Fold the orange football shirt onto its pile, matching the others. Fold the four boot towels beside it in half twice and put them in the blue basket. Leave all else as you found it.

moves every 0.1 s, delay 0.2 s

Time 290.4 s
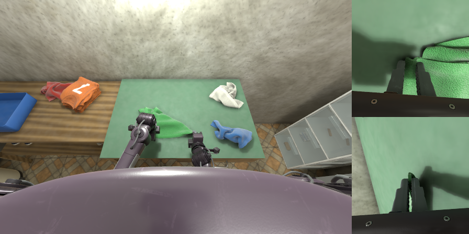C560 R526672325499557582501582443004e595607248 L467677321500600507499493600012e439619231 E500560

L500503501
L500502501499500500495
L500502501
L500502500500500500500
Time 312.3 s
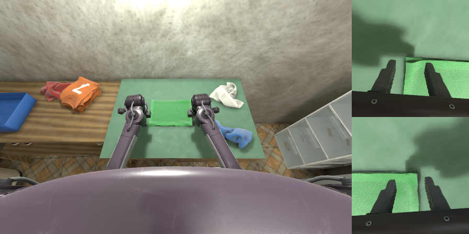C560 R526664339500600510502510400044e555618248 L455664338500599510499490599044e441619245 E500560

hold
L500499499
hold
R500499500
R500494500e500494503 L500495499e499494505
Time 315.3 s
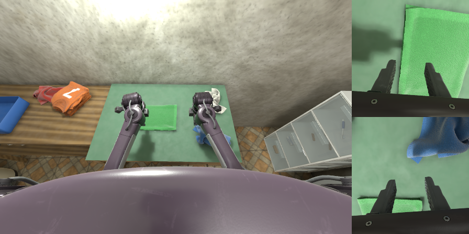C560 R528662339500600510502510400044e557618249 L455662338500599510499490599044e441619246 E500560

hold
hold
hold
R502499498 L497499502500496500494
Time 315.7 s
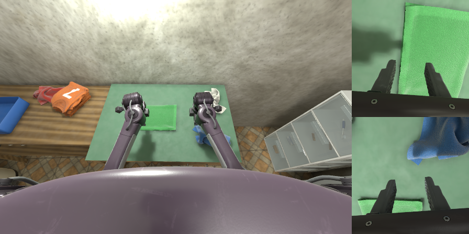C560 R527662339500600509502509400044e555618249 L454662338500599510499490599044e439619246 E500560

R504498498 L494499506499492499500
R506498498 L492500509499490499500
R506498497 L492500509499489499500
R506498497501500500500 L490500509499488499500
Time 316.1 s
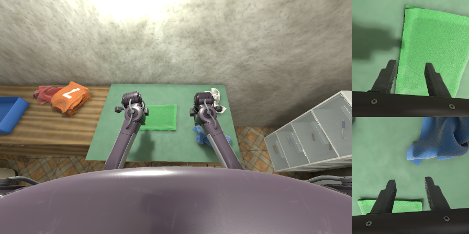C560 R529662339500600510502510400044e556618248 L452662341500600509489491599038e440618249 E500560

R506497497 L490500510499487499500
R507497496 L490500510499486498500
R508498496 L490500511499485498500
R509498496 L490502511498485499500
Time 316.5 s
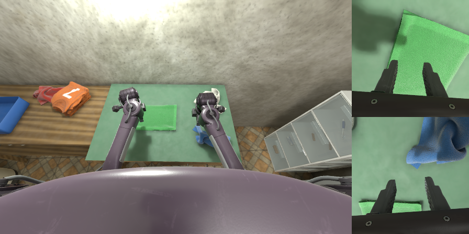C560 R531661338500599510502510401044e557619246 L448662345500600508472493596038e441617254 E500560

R509497496501501500500 L490502511498484499500
R509497496 L490502510499483498500
R509497496 L490502509499483498500
R509497496 L490503509498483498500
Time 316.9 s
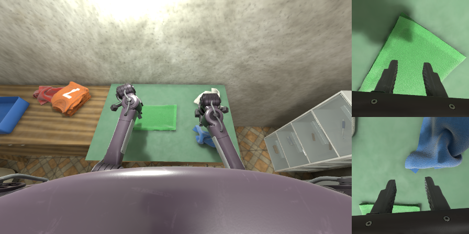C560 R535660336500599511501511401044e558619243 L443664350501600505450496586038e443615260 E500560

R509497496 L491504510498482498500
R509497496501500500500 L492505509498482499500
R509497496 L493506507498482499500
R509497495 L494506506499482498500
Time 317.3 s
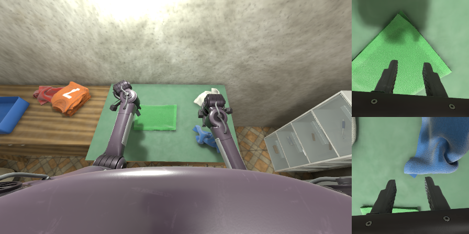C560 R539659335500599511501511401044e559619241 L439666355504600503428501570038e444612267 E500560

R509497495 L494506506499482498500
R509497496 L495507505498483498500
R509497496501500499500 L496508504498483499500
R508497496 L497508503499483499500
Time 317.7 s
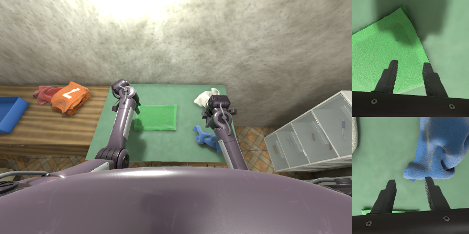C560 R543658333500599512501512401044e559619239 L436669358506600501411505544038e446610273 E500560

R509497496 L497508502499483498500e508491514
R509498496 L498508501499484498500
R507498496 L499509501498485499500
R507497496 L500509500498486499500
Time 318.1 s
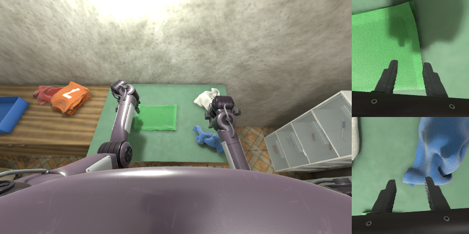C560 R547657332500599513501513401044e560619237 L435673360508600501403508523038e450607277 E500560

R507497497501501500500 L499509500499488499500
R506498497 L499513499499491499500
R505498497 L500516499500495500500
R505498497 L500520499
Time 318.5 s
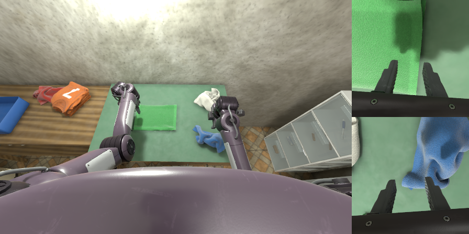C560 R550656331500599514500514401044e560619235 L434678360510599500401510503038e451604280 E500560

R505498498 L500522499
L500514499
hold
hold
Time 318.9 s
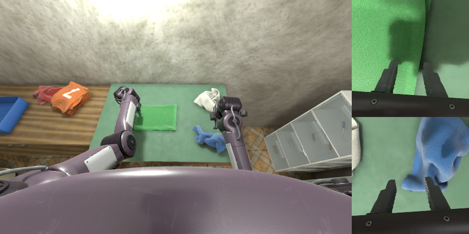C560 R552655330500599514500514401044e560619234 L434687360510599500401510500038e452603282 E500560

hold
hold
hold
L500500499
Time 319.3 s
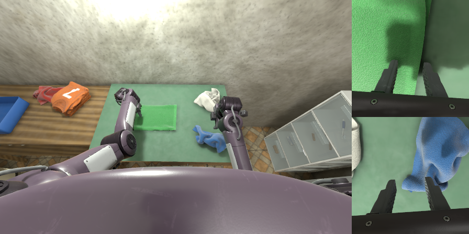C560 R552655330500599514500514401044e560619235 L434687360510600500400510500038e452603282 E500560

L500501499
L500502499
L501502499
L501502499
L500502499
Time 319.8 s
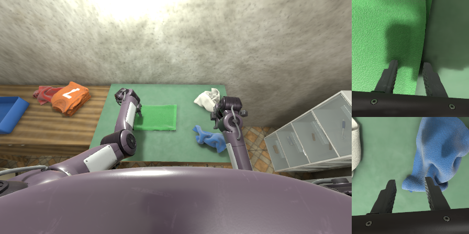C560 R552655330500599514500514401044e560619235 L435688360510600500400510500038e452603282 E500560

L500502498
L500503498
L501503498500500500493
L502501498
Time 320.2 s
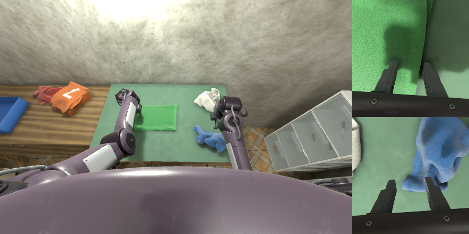C560 R552655330500599514500514401044e560619235 L435689360510600500400510500038e452602283 E500560

R500500499 L503501498500500500487
L504502498
L502502498500500500492
R499499499 L503502498
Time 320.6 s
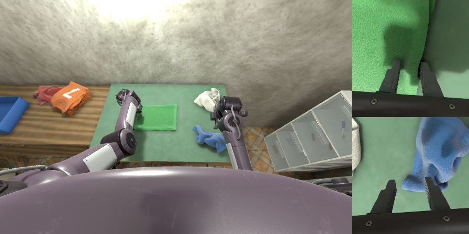C560 R552656331500599514500514401044e560619235 L436690361510599500401510500025e452602283 E500560

L501503498500500500493
L502503498
L502503498500499501495
L503503498
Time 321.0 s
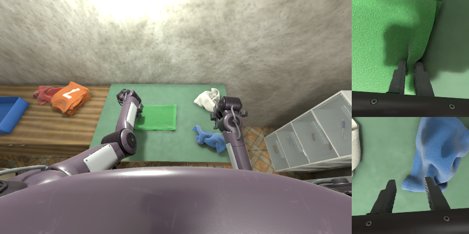C560 R552655331500599514500514401044e560619235 L437689361511599501401511501013e452602283 E500560

L503502498499500500495
L504502498499500500495
L504503498500500500495
L504503498500501500495
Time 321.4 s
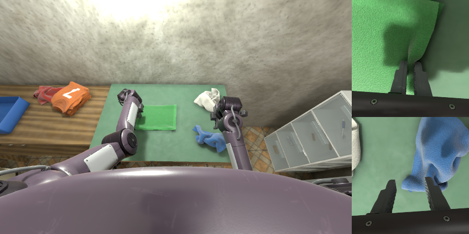C560 R552655331500599514500514401044e560619235 L438689361511599500401511499009e453602283 E500560

L503502497
L502502497500500500500
hold
hold
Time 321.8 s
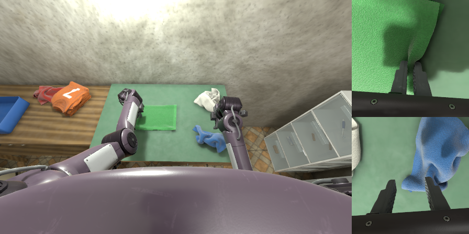C560 R552655331500599514500514401044e560619235 L438689361510599500401510500008e453602283 E500560

hold
L500499499e497501499
Le494506494
Le491509490
Le490509489
